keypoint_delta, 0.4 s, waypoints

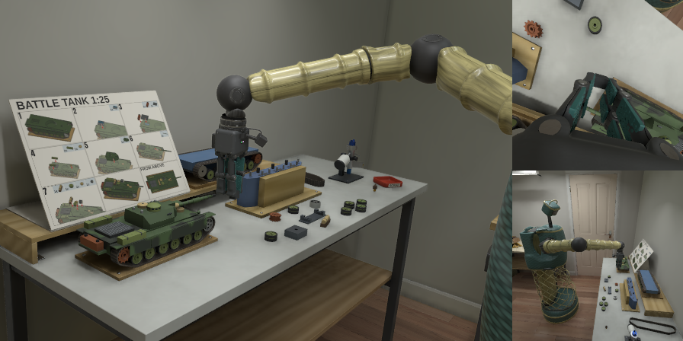R -39 382 1226, 0 100 0, -44 0 -90, 21. Camera 512, 2 26 96, 100 -7 0

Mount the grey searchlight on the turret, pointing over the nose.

R354461435502499496496500510
